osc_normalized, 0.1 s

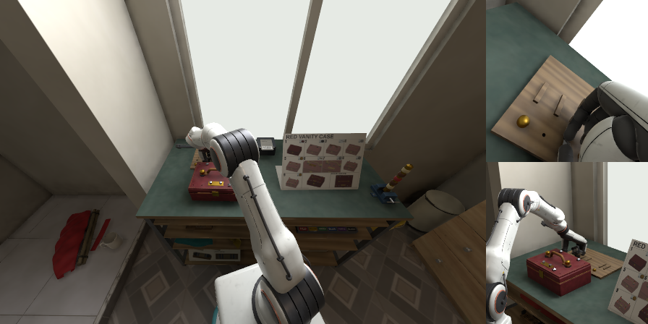R 788 114 15, -11 -1 -99, 93 -35 -10, 0, tips 25 51 154, 26 80 157, 9 62 97, -14 57 87, -30 57 78. Base. Camera 22 132 708, 70 -22 -68, -30 -95 0

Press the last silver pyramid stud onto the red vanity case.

[0.000, 0.000, 0.000, 0.000, 0.000, 0.000, 1.00, 0.000, 0.000, 0.000, 0.000, 0.000, 0.000, 0.000, 0.000, -0.009, 0.001, 0.001, -0.009, 0.001, 0.001, -0.008, 0.000, 0.000, 0.000]
